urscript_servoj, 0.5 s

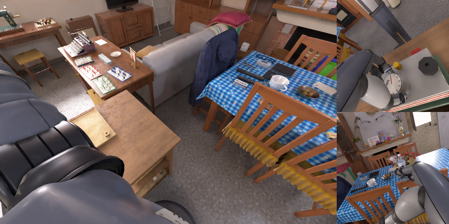R joints -10 46 64 126 82 -75 52, 406 -452 528, 61 63 -48, 78 -59 22, 96, tips 15 -12 123, 21 106 124, 4 106 125, -13 107 122, -28 104 102. L joints -21 106 -96 89 20 58 -32, -62 554 157, 0 0 -100, 8 100 0, 25, tips 21 -20 125, 14 -74 125, 6 -45 62, -10 -43 56, -22 -42 51. Torso joints 862. Base. Head 35 51. Camera 112 43 748, 52 36 -77, 57 -82 0
servoj([-0.1773, 0.7991, 1.1136, 2.1963, 1.4351, -1.3015, 0.8994]) # right
rq_move(0) # right
set_thumb([0.015, -0.012, 0.123]) # right
set_index([0.021, 0.106, 0.124]) # right
set_middle([0.004, 0.106, 0.125]) # right
set_ring([-0.013, 0.107, 0.122]) # right
set_little([-0.028, 0.104, 0.102]) # right
servoj([-0.3679, 1.8493, -1.6682, 1.5508, 0.3562, 1.0208, -0.5620]) # left
rq_move(189) # left
set_thumb([0.021, -0.020, 0.125]) # left
set_index([0.014, -0.074, 0.125]) # left
set_middle([0.006, -0.045, 0.062]) # left
set_ring([-0.010, -0.043, 0.056]) # left
set_little([-0.022, -0.042, 0.051]) # left
set_torso([0.862])
set_base([0.000, 0.000, 0.0000])
set_head([0.6047, 0.8866])

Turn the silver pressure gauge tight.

servoj([-0.1767, 0.8007, 1.1094, 2.1953, 1.4331, -1.2993, 0.9003]) # right
servoj([-0.3695, 1.8500, -1.6635, 1.5495, 0.3508, 1.0211, -0.5564]) # left
rq_move(230) # left
set_thumb([0.013, -0.035, 0.121]) # left
set_index([0.018, -0.055, 0.121]) # left
set_little([-0.021, -0.041, 0.052]) # left
set_base([0.000, 0.000, -0.0006])
